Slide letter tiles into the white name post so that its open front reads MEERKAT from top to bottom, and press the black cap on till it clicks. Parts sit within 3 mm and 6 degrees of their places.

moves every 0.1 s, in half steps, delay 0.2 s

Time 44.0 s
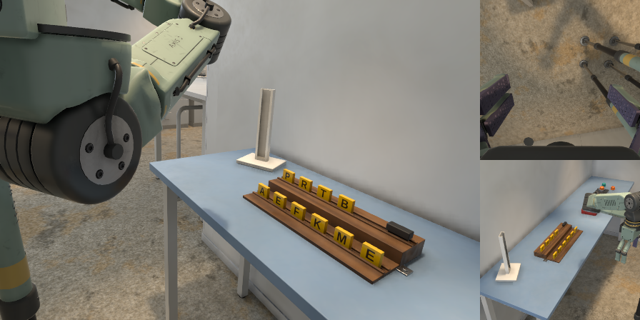C518 R400511415500600500536500407120e482488405

hold
B500501500
B500505500
B501510500
B502515500
B502520500
B502525500
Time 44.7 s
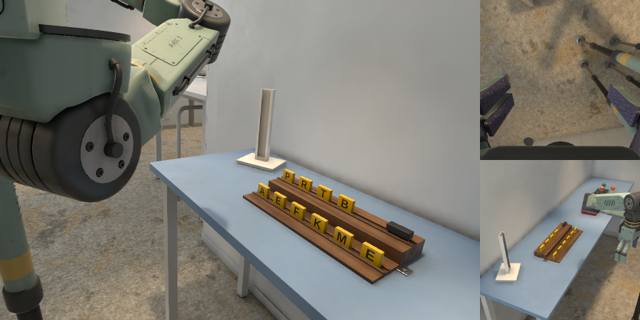C518 R399511417500600500536500407120e481488408

B503529500
B503532500
B503535500
B503538500
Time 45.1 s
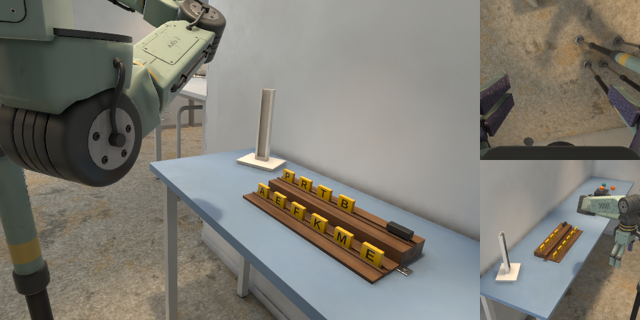C518 R396511428500600500536500407120e478488420

B504540500
B504542500
B504542500
B504544500
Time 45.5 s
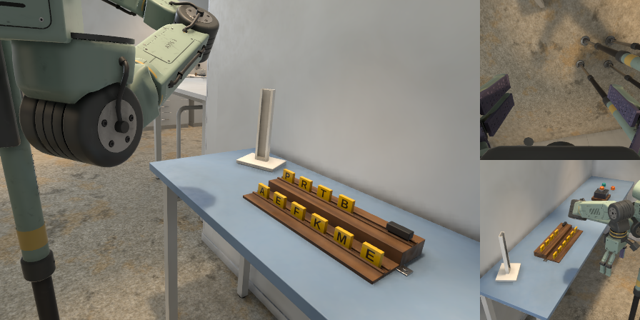C518 R392511444500600500536500407120e473488436

B504543500
B504543500
B504541500
B504539500
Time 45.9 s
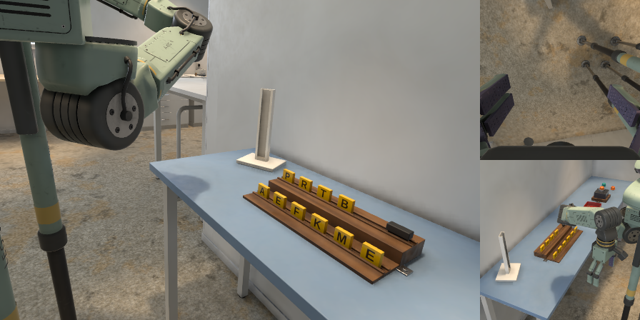C518 R387511462500600500536500407120e468488454

B504536500
B503533500
B503531499
B502527499
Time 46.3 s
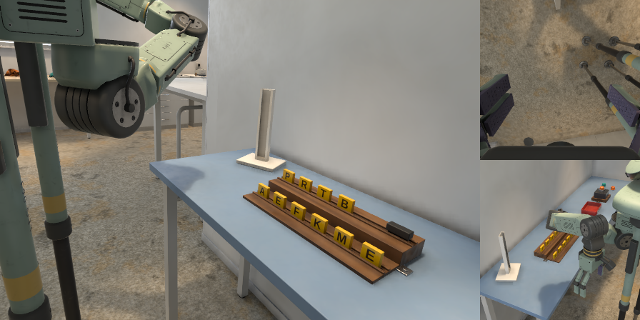C518 R382511478500600500536500407120e463488470

B502522500
B502518500
B502513500
B501509500
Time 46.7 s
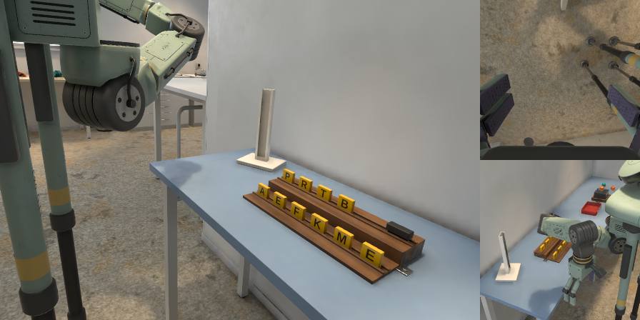C518 R379511489500600500536500407120e461488479

hold
hold
hold
hold
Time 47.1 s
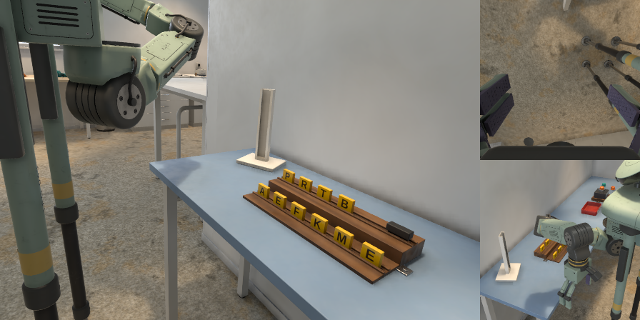C518 R378511492500600500536500407120e460488482

hold
R516506495500504500460e524490488
R537512486500508500460e548478474
R564518477500512500460e573490467
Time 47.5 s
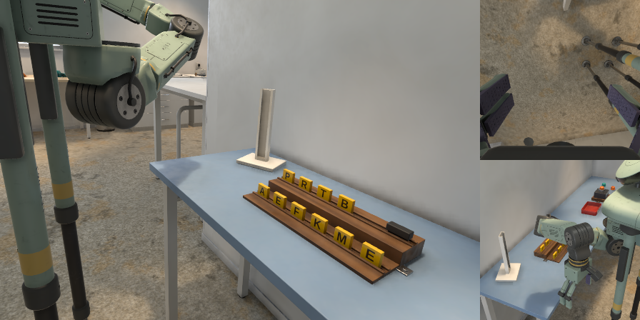C518 R379511492500600500536500407120e462487481

R584524471500516500460
R596528466498518501460
R602530464500520500460e607502435
R604530463499522498460e604496422
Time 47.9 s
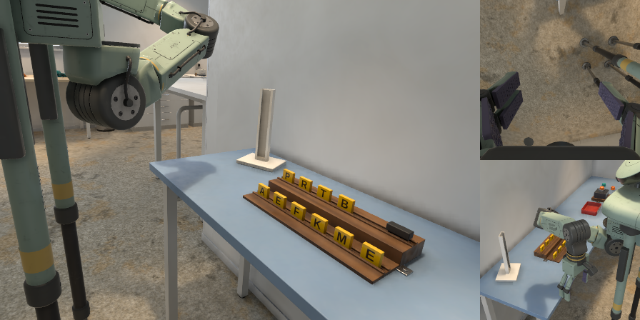C518 R393516486500600501526501404093e480488473

R601530463499522498460
R602532464497522500462e592518413
R605532464497522500500e590510395
R602530461499522498500e580516392
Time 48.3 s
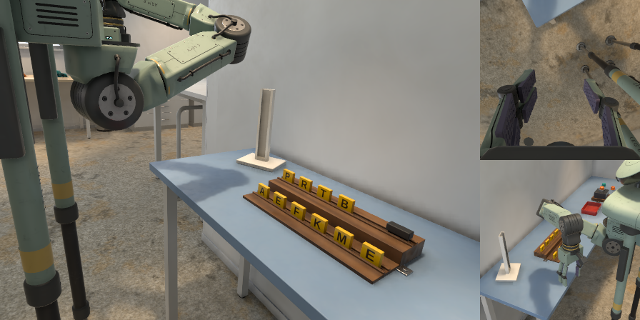C518 R415523479500600501511501401056e502489455

R601530463499522498500e572510378
R604530463499522498500e564514369
R602530464499522498500e548506362
R604532463499522498500e538516359
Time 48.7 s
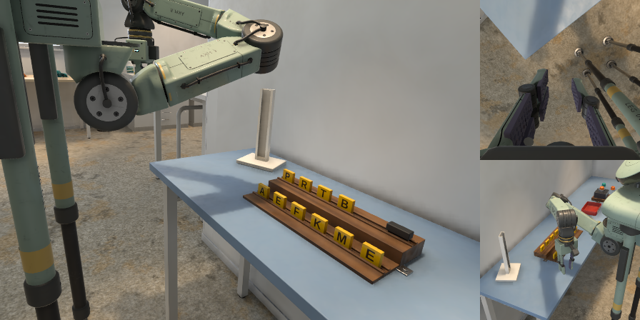C518 R440530470500600500492500400032e517492429

R602530464499522498500e522512359
R602530464500522500500e511516358
R600530465500522500500e496508364
R600530465499522498500e488510374
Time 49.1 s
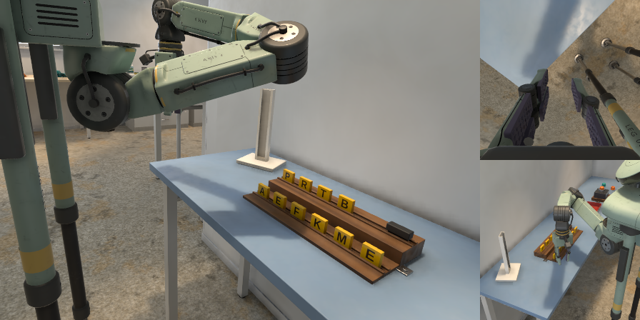C518 R460536463500600500478500403032e523496398

R599530464499522498500e474500385
R602530464499524498500e473508396
R604530463500524497500e475526412
R602530464500522497500e480538427
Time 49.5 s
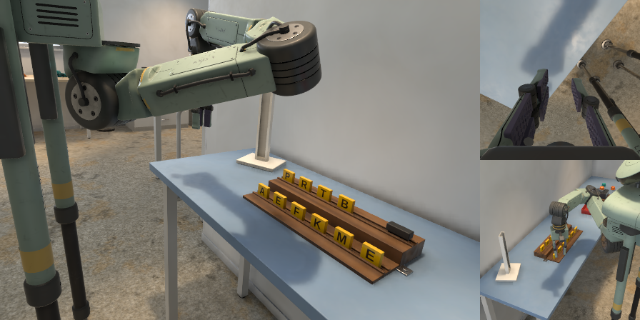C518 R481543455499600500462499408032e519498372

R604532463499522498500e470512431
R605530464499522498500e467494437
R602528467500522497500e474500454
R603530466500522497500
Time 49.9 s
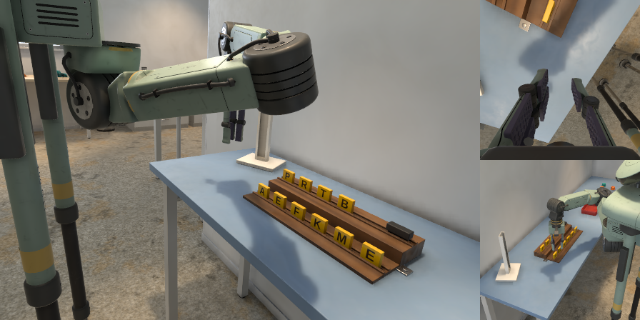C518 R503550447499600500447499415032e513502357

R603532466500522497500
R600530465500522497500
R600530465499520498500
R603532466500520500500
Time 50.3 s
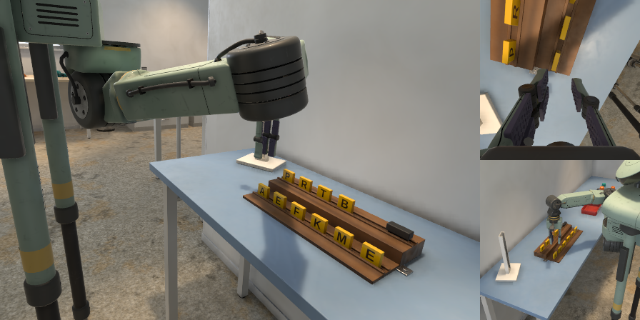C518 R525556439499600500434499425032e510506350

R602530467500520497500
R596528469500520497500
R584524474500518497500
R565518481500512497500
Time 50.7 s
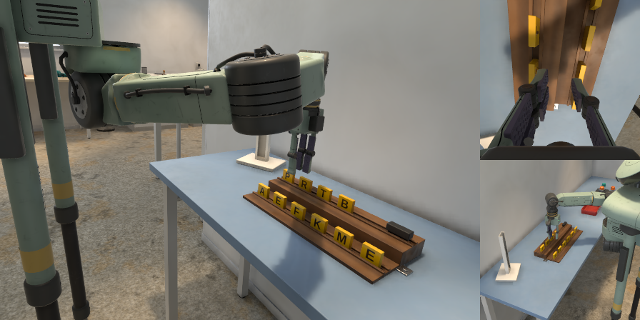C518 R547563431499600500423499436032e510510349

R545512489499508498500
R523506497499504498500
hold
hold
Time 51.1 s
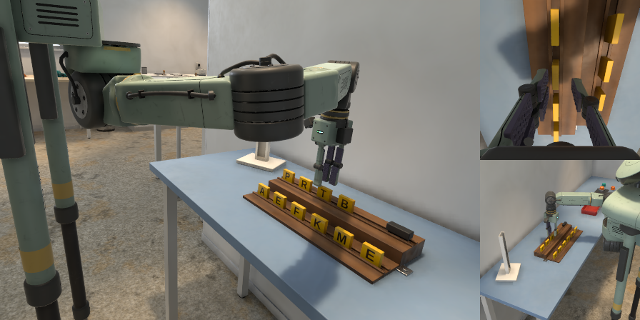C518 R559566427499600500418499443032e511511351

hold
R498510501500500500495
R498520501
R501524502
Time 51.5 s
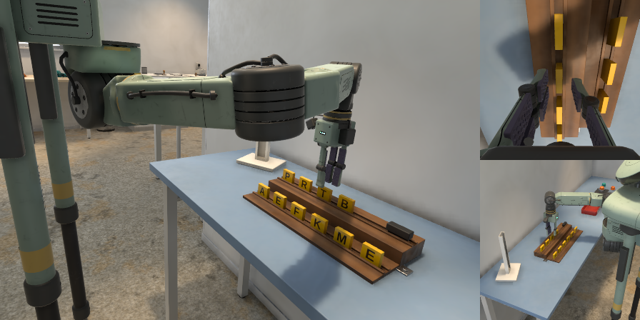C518 R560567427500600500418500443032e511512351

R501522502502498499473
R501514502
R500506500500500500500
hold
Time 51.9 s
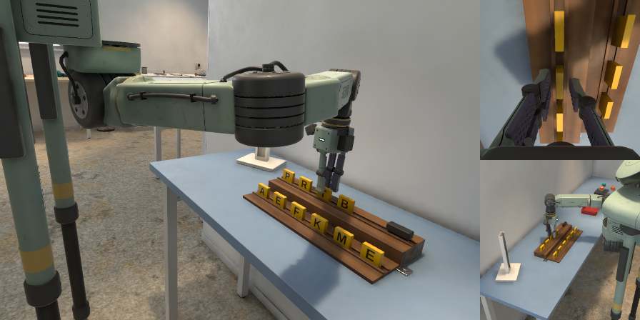C518 R560572427500600500418500443020e511514350

hold
hold
R500498500
R500484500
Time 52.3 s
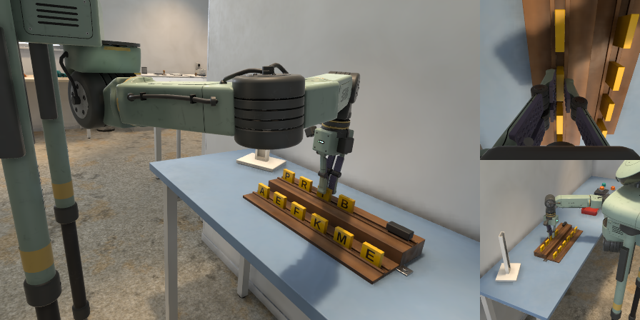C518 R560572427500600500418500443009e511514351

R500464503
R494440515500498500500
R488424530500494500500
R479422550500490500500
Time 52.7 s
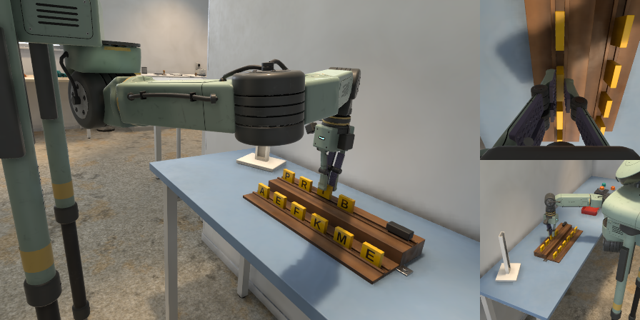C518 R560567427500600500418500443009e512510352

R473428568500488500500
R469436576498488501500
R469436579498486501500
R468436582500486500500
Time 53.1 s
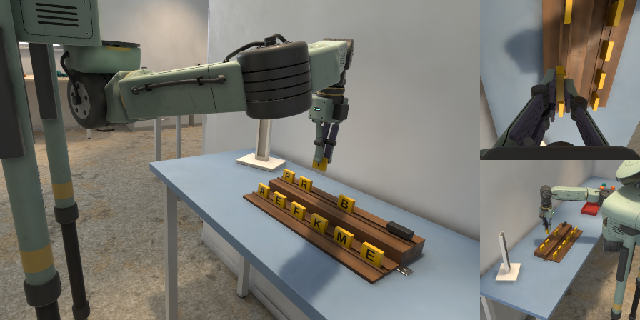C518 R555551439500600500422500437009e515502361

R469438579502486499500
R469438579501486502500
R467436580501486502500
R469438579500486500500
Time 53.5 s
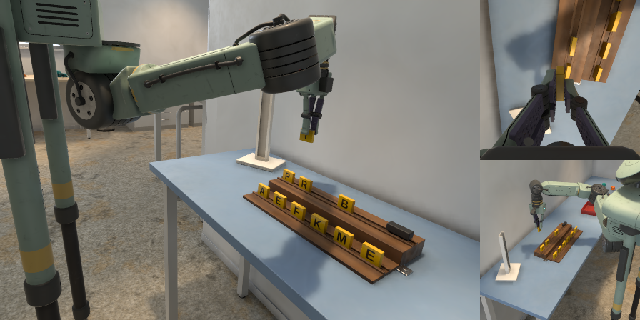C518 R547535459500600500430500428009e519494375

R470438578500486500500
R469438579502486499500
R467438580502486499500
R467442583500488500500
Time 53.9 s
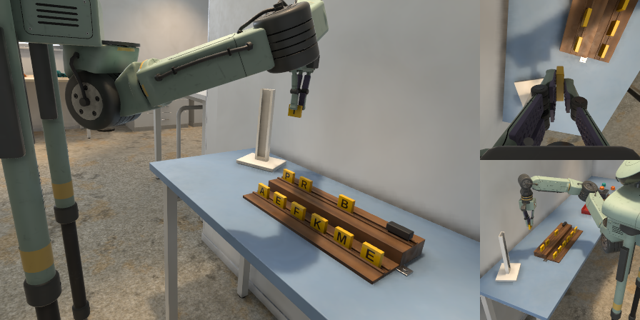C518 R540521476500600500438500421009e520487392

R466448586500488500500
R465460590502490499500
R463474591502494499500
R463488591502496499500
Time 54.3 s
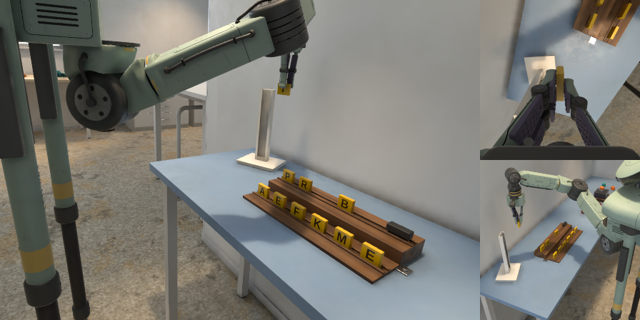C518 R533510495500600500445500416009e517481412

R466496586
R474500567
R481504546
R490504526
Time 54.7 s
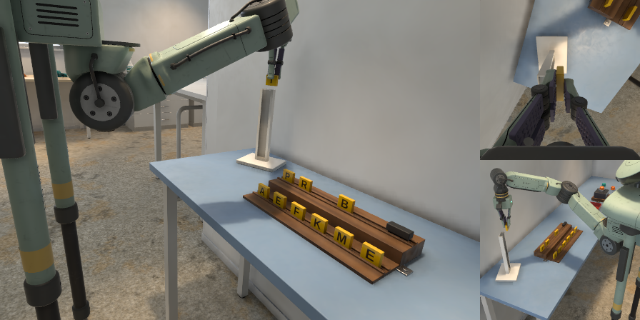C518 R526508511500600500447500415009e512480429

R496502514500500500500
hold
hold
R500500500
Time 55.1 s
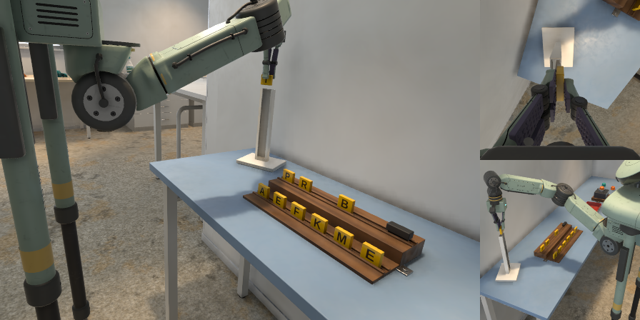C518 R524509516500600500447500415009e511480433

hold
R501502502
R507506502500498500500
R511514504500496500500
R508522504
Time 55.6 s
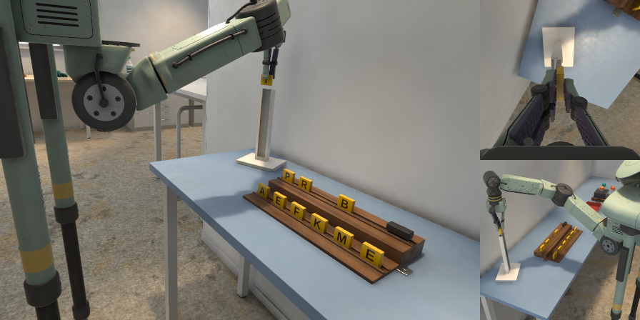C518 R525509516500600500447500415009e511481433

R504528502
R503530500
R502524499500500500523
R500516500
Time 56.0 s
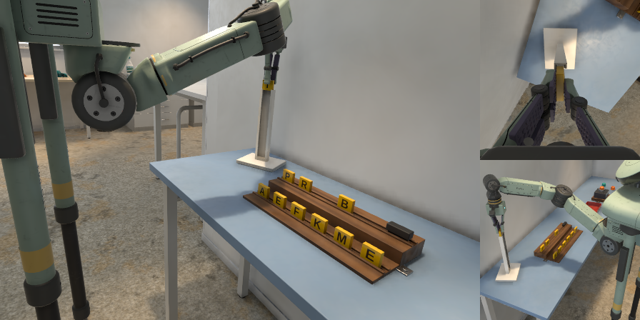C518 R526515517500600500449500414009e512483432

hold
hold
hold
hold
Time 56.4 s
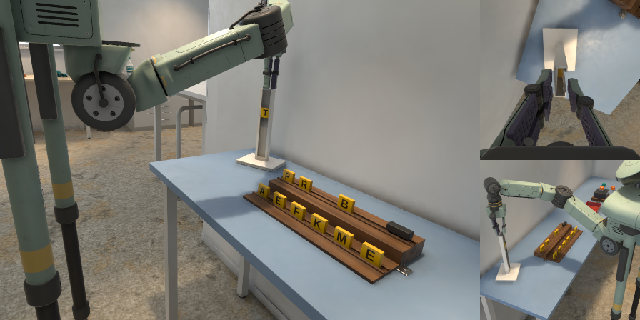C518 R526517517500600500449500414030e513484432

hold
hold
R500484497
R500470487
R496472457
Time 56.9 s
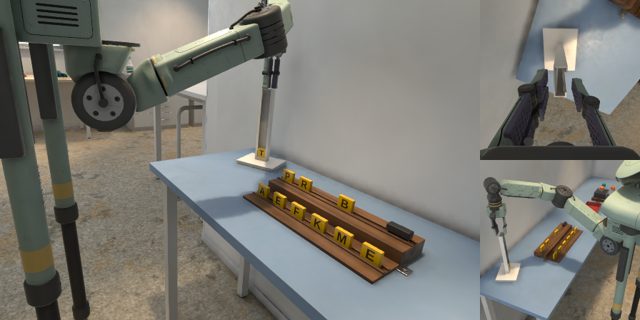C518 R526515516500600500449500414032e513484432

R495488424500502500500
R497514407500504500500
R496538406498508501500
R494560413498512501500
